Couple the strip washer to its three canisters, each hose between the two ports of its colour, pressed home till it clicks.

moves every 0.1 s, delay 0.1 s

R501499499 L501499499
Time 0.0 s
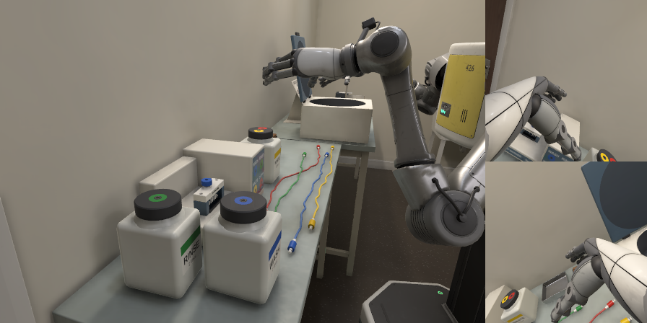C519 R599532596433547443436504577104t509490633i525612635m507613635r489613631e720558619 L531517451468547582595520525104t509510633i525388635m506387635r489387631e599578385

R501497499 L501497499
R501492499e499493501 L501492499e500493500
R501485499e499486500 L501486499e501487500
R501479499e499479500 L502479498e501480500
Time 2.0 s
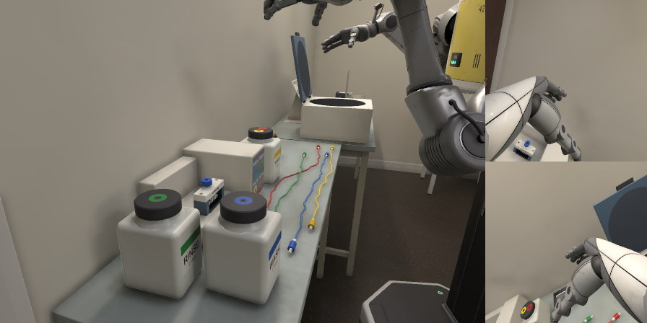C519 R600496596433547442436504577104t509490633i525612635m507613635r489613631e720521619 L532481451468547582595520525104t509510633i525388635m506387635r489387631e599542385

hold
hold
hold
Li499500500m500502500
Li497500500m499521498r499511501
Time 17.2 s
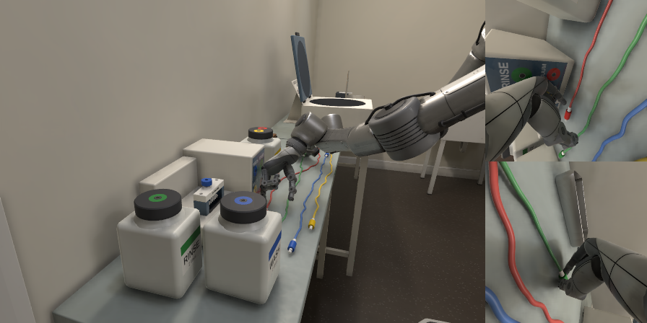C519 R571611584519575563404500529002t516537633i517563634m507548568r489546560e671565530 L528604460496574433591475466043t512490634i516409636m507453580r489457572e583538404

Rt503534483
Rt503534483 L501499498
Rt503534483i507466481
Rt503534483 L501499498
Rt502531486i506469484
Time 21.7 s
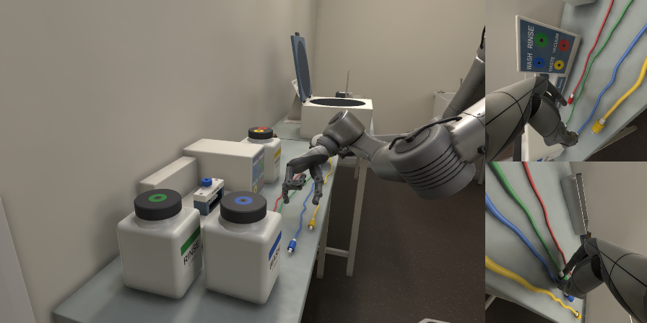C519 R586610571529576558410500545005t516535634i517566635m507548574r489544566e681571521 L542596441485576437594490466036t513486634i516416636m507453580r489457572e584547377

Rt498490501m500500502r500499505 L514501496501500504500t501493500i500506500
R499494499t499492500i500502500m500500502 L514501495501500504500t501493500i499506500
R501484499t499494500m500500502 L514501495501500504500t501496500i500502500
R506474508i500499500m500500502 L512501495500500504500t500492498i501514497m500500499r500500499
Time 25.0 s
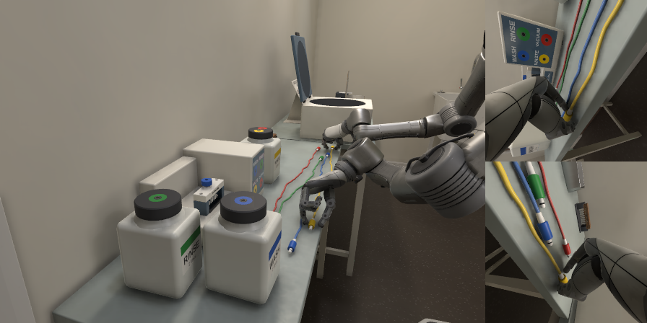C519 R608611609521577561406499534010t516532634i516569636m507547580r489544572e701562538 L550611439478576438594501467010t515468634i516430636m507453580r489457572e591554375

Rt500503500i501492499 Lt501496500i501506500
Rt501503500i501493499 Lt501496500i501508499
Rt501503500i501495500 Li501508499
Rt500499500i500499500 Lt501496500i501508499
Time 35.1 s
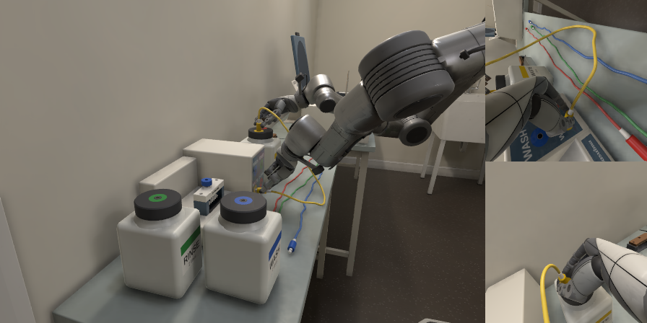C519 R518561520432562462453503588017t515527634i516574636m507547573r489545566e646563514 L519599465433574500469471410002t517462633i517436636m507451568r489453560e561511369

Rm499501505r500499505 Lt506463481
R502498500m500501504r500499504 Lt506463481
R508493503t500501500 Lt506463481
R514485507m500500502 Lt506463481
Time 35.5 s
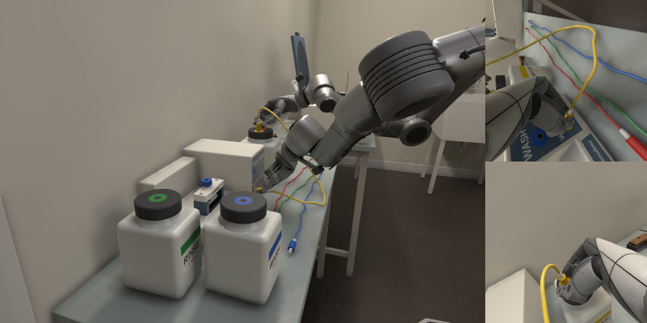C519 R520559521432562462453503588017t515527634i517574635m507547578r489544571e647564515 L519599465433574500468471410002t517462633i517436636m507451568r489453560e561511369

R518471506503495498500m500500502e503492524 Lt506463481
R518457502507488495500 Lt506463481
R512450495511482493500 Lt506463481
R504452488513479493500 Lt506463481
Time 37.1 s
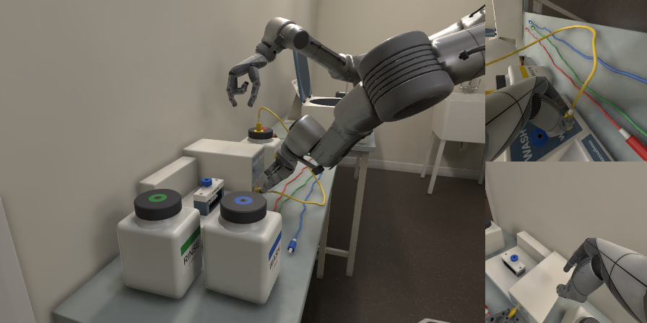C519 R501543488499598479400501507016t515528634i517574635m507547580r489544571e608520524 L519599465433574500468471410002t517462633i517436636m507451568r489453560e561511369

R501553500 Lt506463481
R501546501 Lt506463481
R501534500 Lt506463481
R501525499 Lt506463481
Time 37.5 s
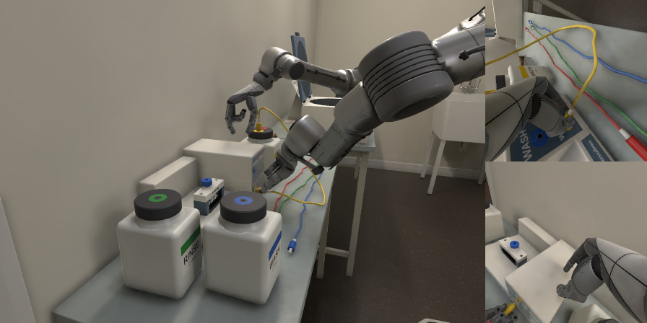C519 R501563488499598479400500506016t515528634i517574635m507547580r489544571e611528522 L519599465433574500469471410002t517462633i517436636m507451568r489453560e561511368

R501517499 Lt506463481
R501514500 Lt506463481
R501511501 Lt506463481
R502512501 Lt506463481
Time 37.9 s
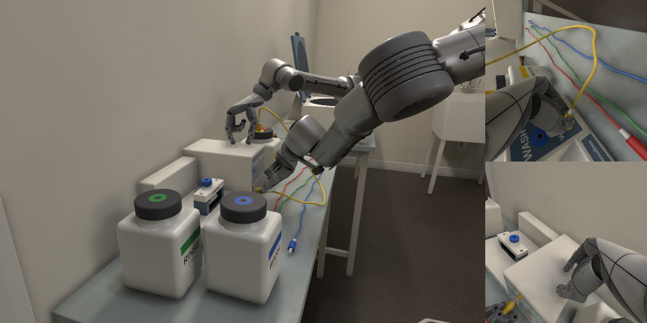C519 R501567487499598479400500506016t515528634i517574635m507547580r489544571e612530520 L519598464432574500469471410002t517462633i517436636m507451568r489453560e561511369

Lt506463481
R501512501t500505499i500494499 Lt506463481
Rt501514497i502485496m500500497r500500497 Lt506463481
Rt502524493i503475492 Lt506463481
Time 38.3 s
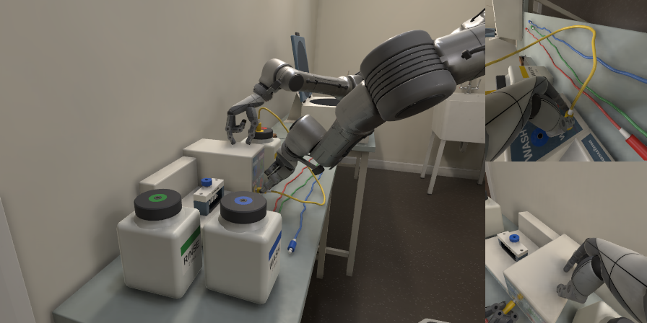C519 R501567487499598479400500506013t515528633i517569634m507547579r489544570e611530520 L519598464432574500469471410002t517462633i517436636m507451568r489453560e561511369

Rt502527492i503478492m500500496r500500497 Lt506463481
Rt499497501i498514504m499500502r500499503 L495500500t506463481
Rt498489503 L493500500500500500500t506463481
Rt497486504r500500503 L491500501t506463481
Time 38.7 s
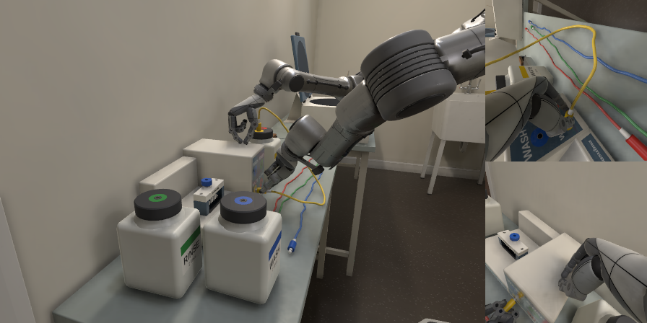C519 R501568488499598479400500507003t516537632i517564633m507547578r489543571e611530520 L518599464433574500468471410002t517461633i517436636m507451568r489453560e561511369

Rt497485504i498511503m500500502 L491500501t506463481
R500501500t497485503i498510502 L500500500500500500500t505463481
Rt497483503i499510502 Lt505463481
Rt497484502i499509501 Lt505463481
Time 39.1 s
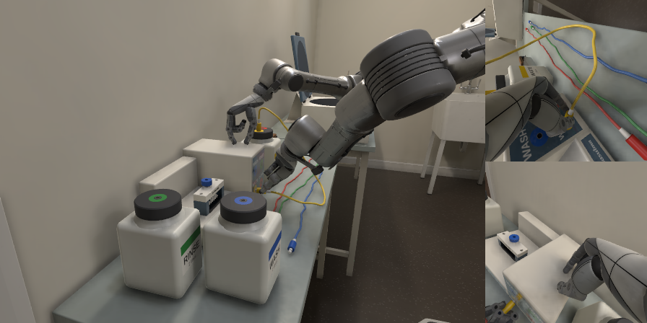C519 R500567488499598479400500506016t515529634i516574636m507547580r489543571e611530520 L518599464433574500468471410002t517462633i517436635m507451568r489453560e561511369

Lt505463481
Lt505463481
Rt498489501i500502500 Lt505463481
R504505501i499500500 L497499500t505463481
R506508502i500499500 L494499500500499501500t505463481
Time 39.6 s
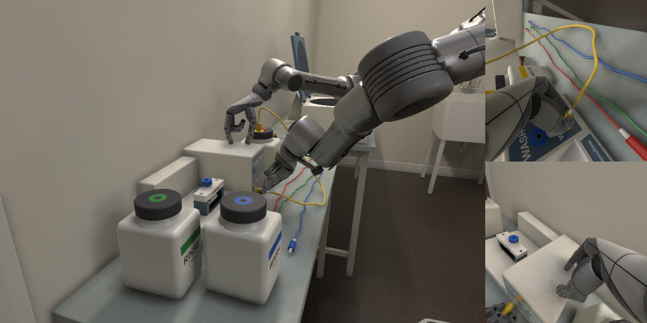C519 R500567488498598479400500506019t515528634i516578636m507547580r489544571e611530520 L518599464433574500468471410002t517462633i517436636m507451568r489453560e561511369

R506511502i500498500 L491498501t505463481
R505515502i500496500 L488498502t505463481
R504517502i500493499 L486499503t505463481
Rt498487502i500492499 L483500504t504463481
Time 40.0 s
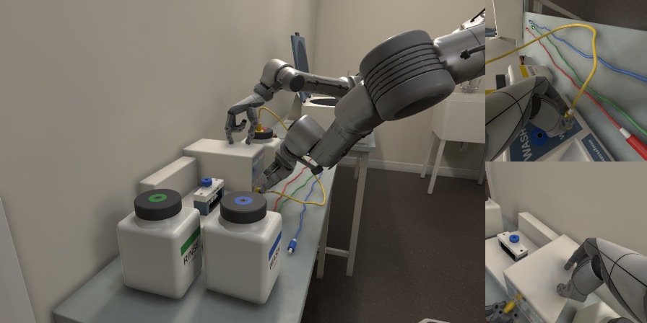C519 R501567488497598479400498506018t515530634i516581636m507547580r489544571e612531520 L518599465433574500468471410002t517461633i517436636m507451568r489453560e561510370

Rt497486502i500490498 L482500504t504463481
Rt497485502i500488498 L484500503t504463481i508540477
Rt497484502i501489498 Lt505462481i508539478
Ri500498500 Lt505462481
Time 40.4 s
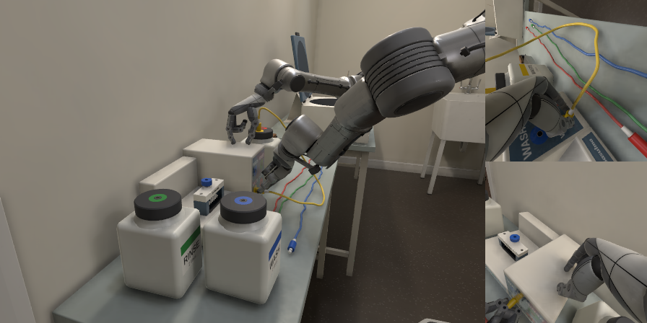C519 R502567488498598480400499506012t515531633i516572635m507547580r489543571e612530520 L517599465433574500468471410002t517462633i518437635m507451568r489453560e561510371

Rt497482503i500503501 Lt505462481
Rt497481503 L489500502t505462481
L494500500t505462481
Rt497480502i500502500 L498500499t505462481
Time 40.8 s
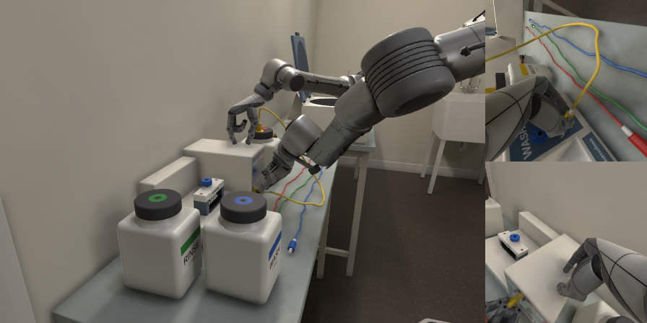C519 R501567488498598479400500506013t515530634i516573635m507547580r489543571e611530520 L517599465433574500468471410002t517462633i518436635m507451568r489453560e561510371

Rt497480502i500501500 L500500499t505462481
L501500499t505462481
Rt497481501 Lt505462481
L500499499t505462481
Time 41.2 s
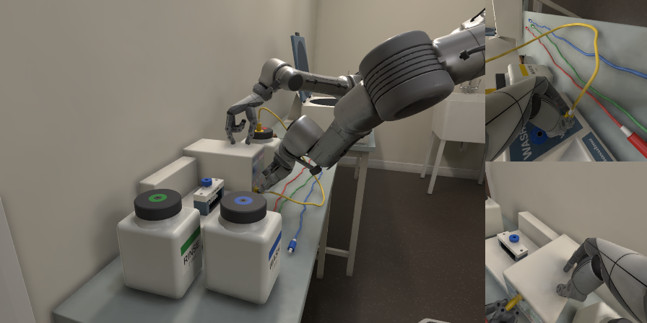C519 R501567488499598479400500506016t515528634i517574635m507547580r489544571e611530520 L517599465432574500469471410003t517462633i517436635m507451568r489453560e561511369

Lt505462481
Lt505463481
R505512502 Lt502478491i504524490
R505503502i499500500 Lt500498499i500502499
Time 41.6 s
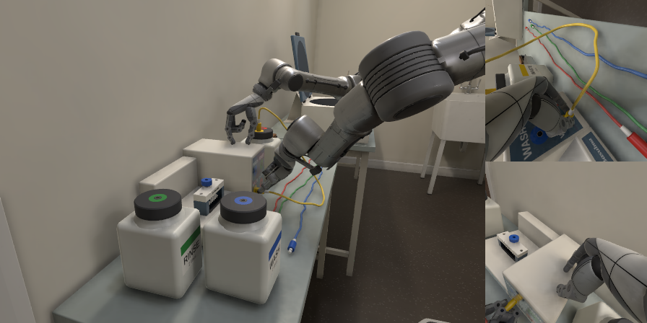C519 R501567488499598479400500507016t515528634i517574635m507547580r489544571e611530520 L517599465432574500468471410003t516462633i517436635m507451568r489453560e561511369

R507486504 Lt500501500i500499500
R510462507501500500500 L501499499
R514444512503501500500t501505500 L505495499i501500500
R521442518504502499500t502514499 L511489499t500501500i500499500
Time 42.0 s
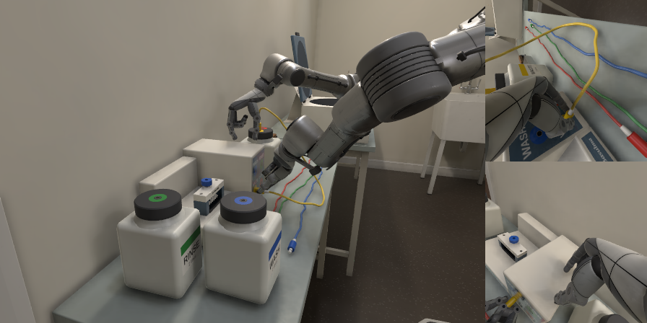C519 R504555491499598481400501507032t512512635i516574635m507547580r489544571e612527525 L517598465432574500469471410006t516464634i517433636m507451568r489453560e561511368

R526447524506502499500t502515499 L516484498500497501500t499504499i499497499
R530452530507502498500e506479529 L520481495502490501500t499506500i499494499m500502504r500502505
R533464536508503497500t501504499 L517484491503482502500i499495500m500504506r500503507
R536480543510504496500 L508492488504477502500m500501505r500503507
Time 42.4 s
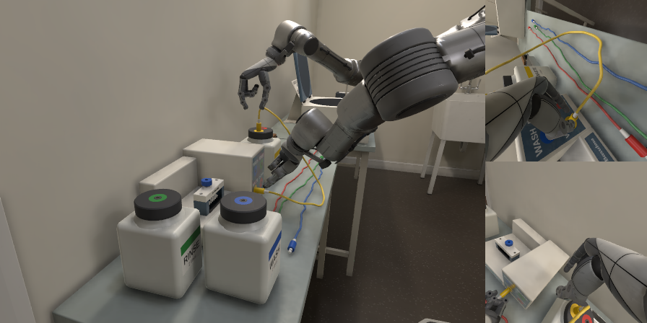C519 R514537501500599489401501511018t515526634i516574635m507547580r489544571e616521537 L524592463432573495478472407012t516468633i517430635m507452570r489454563e562512363

R537495547511504496500t500501500 L502500488505475503500t500501501m500500503r500501506
R537502549511504496500 L500503488505475503500i500501500m500500502e511526502
R537505549511505496500 L500502487505475503500m499500502r500500503e510522505
R537505550511505496500 L499501487504475503500m499500502
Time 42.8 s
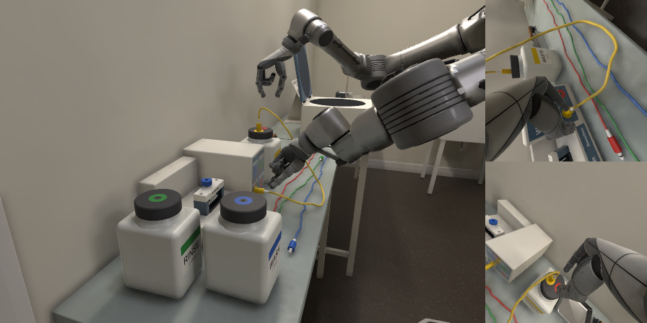C519 R529536521504600504402503517017t515528634i516574635m507547580r489544571e628521550 L524592457435572476513479403013t515470634i516428635m507454575r489456570e567522362

R538505549511505496500 L499502486504474503500m500500502
R538505549511504497500 L498502487504474504500m500500502
R537506549511504497500 L497503487505474504500m500500502
R537506549511505496500 L494503488505475503500m500500502e508516516
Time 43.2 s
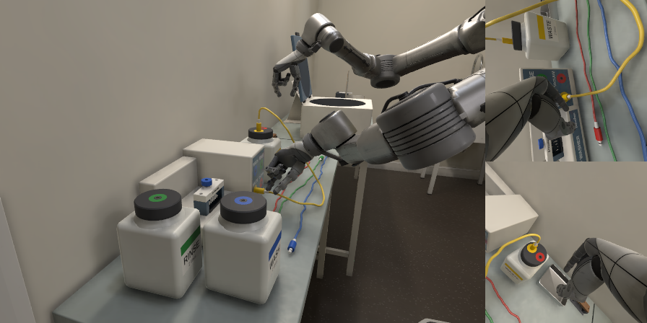C519 R547538545509597521403504525017t515528634i516574635m507547580r489544571e643520561 L523593450446572456552487415013t515470634i516428635m507454577r489456571e571531366

R537507549511505496500e534492522 L492503488504475503500m500500503e507513518
R536510548511504496500e536492520 L491503489504475503500e507513520
R534518544511504497500e535497515 L491503488504475503500m500499502e508512521
R530530539510504497500 L490503488504474503500e508510521
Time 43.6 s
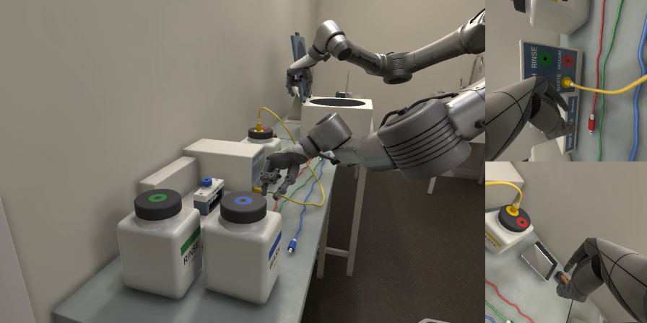C519 R560542564515593533405504531017t515528634i516574635m507547580r489544571e659518570 L520594446460574446576494435013t515470634i516428635m507454580r489456571e574536372

R527540535508504498500 L491504488504476503500e507509521
R525545532507503498500 L492503489504479503500e506507519
R525547531508503498500 L494508492503485502500
R525546531508503498500 L497520496501492501500
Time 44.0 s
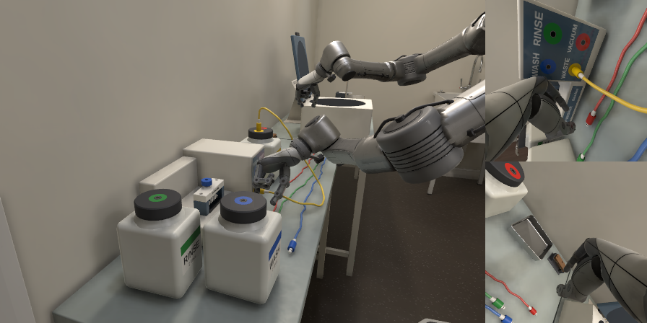C519 R573562581521588544407503537017t515528634i516574635m507547580r489544571e672522571 L517596441478576440594500465013t515470634i516428635m507453580r489456571e577539379

R524547531508503498500 L500530498
R524546531508503499500 L501530499
R524546530507503499500 L501526499
R524546531507503498500e513513494 L501519499
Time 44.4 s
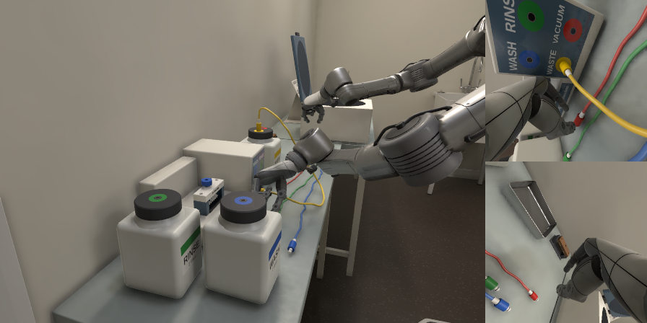C519 R582579593524583551409502541017t515528634i516574635m507547580r489544571e681528569 L517607441479576439595500468013t515470634i516428635m507453580r489456571e581544383

R522542528507502498500e509512494 L501511498
R518533522506502499500e506511494 L501505499
R511522514504501500500 L501505498
R505511506
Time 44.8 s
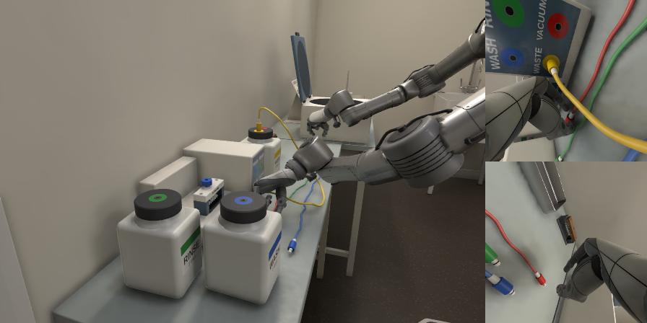C519 R591595604529577557410501544017t515528634i516574635m507547580r489544571e684532567 L517610441479576438594500467014t515471634i517428635m507453580r489456571e582544384

R501503501501500500500
R500499500
hold
hold
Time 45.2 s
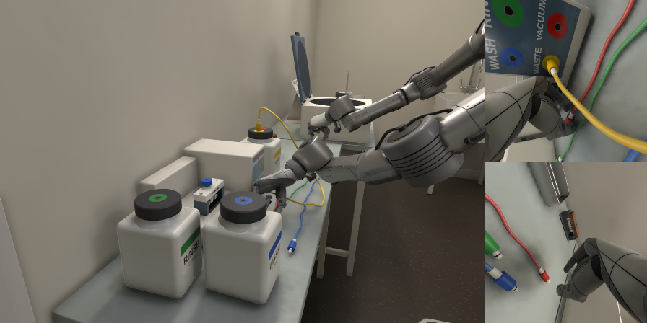C519 R591597606528577558410500544017t515528634i516574635m507547580r489544571e685533567 L517611441479576438594499467015t515471634i516429635m507453580r489456571e582544385

Lt500498499
hold
hold
Lt500497500
hold
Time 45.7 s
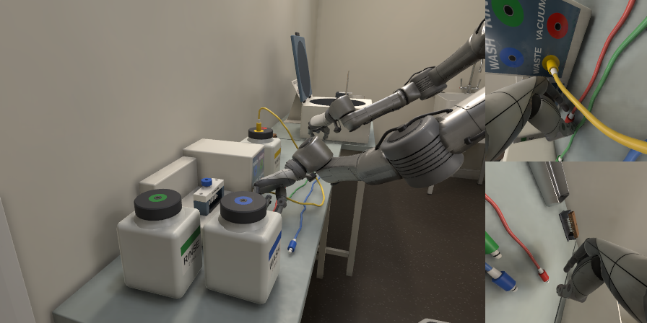C519 R591597606528577558410500544017t515528634i516574635m507547580r489544571e685533567 L517611441479576438594500467015t515472634i516429635m507453580r489456571e582544384

hold
hold
R498510498 Lt500496500i499500500
R497521497
R498529497
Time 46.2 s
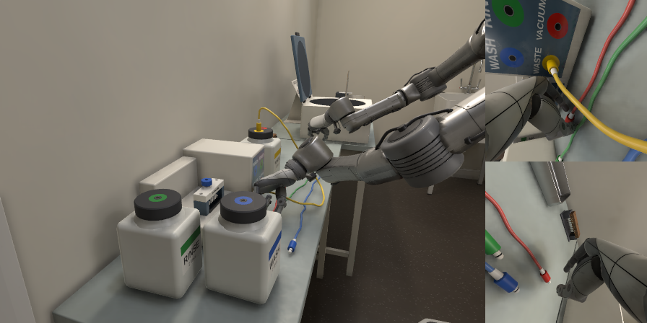C519 R591601605529577558410500544017t515528634i516574635m507547580r489544571e683535565 L517610441479576438594499467014t515471635i516428635m507453580r489456571e582544385

R499529499
R500523498 Lt501496499i501500500
R500514498
R500506499
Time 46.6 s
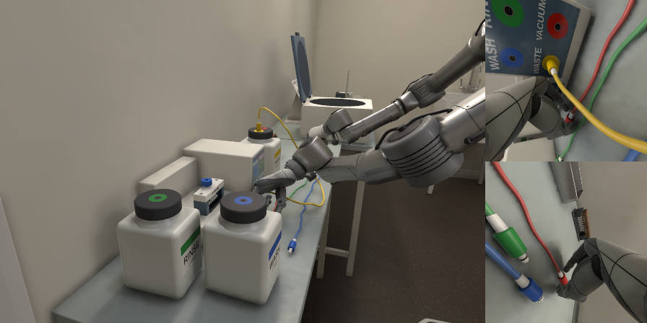C519 R590611605528576558410500544016t515528634i516573635m507547580r489544571e681540561 L517610441479576438594499467014t515471634i517428636m507453580r489456571e582544385

hold
Ri501500500 Li500501500
hold
R501503499500500500500
Ri501501501 Lt501496499i500501499
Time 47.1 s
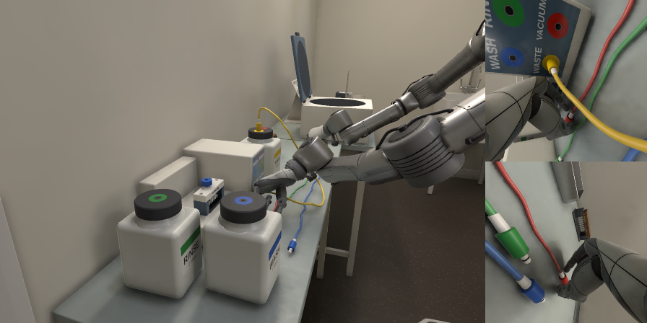C519 R590611605528576558410499544016t515527634i516573635m507547580r489544571e681540561 L517610441479576438594500467014t515471634i517428636m507453580r489456571e582544385

Li499501499
Rt500502500i500499500 Lt501496500i500503500
R501501499t501505500i500496500 L501501499t501495500
R501499499t501506500i500495500 L501499499i500503500
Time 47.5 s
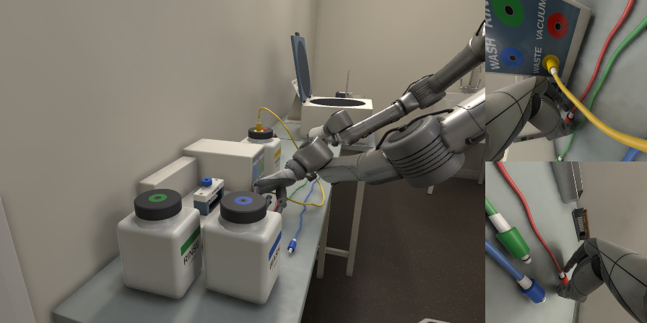C519 R590611605528576558410499544015t515529635i516572636m507547580r489544571e681540561 L517610441479576439594499467012t515469634i517430635m507453580r489456571e582544385

Rt501506500i501494500 L500499499t501494500i500505500
R501499499t501506500i501493500 L500498498t501495500
Rt501506500i501493500 Lt501496500i501504500
Rt501506500i501493500 Lt500500499i500501500
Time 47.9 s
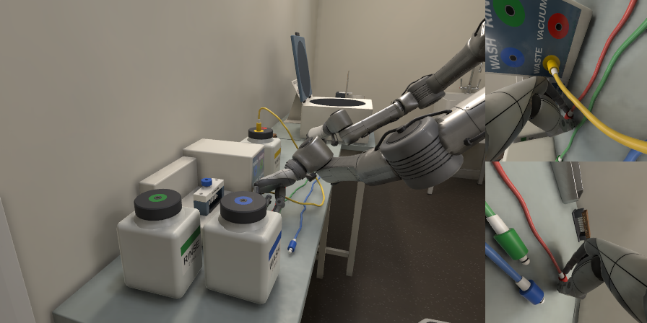C519 R590610605528576558410500544006t516534635i516567636m507547580r489544571e681540561 L517610441479576439594500467005t516464635i517434636m507453580r489456571e582544384

Rt501506499i501492499 Lt501485495i502515495m500500498r500500499
Rt501509497i502489496m500500499 L501499499t503471488i505529487m500500496r500500497
Rt503524490i505475489m500500497r500500497 Lt505461481i508538479
Rt505537482i508463480m500500496 Lt505462481m500500497r500500497
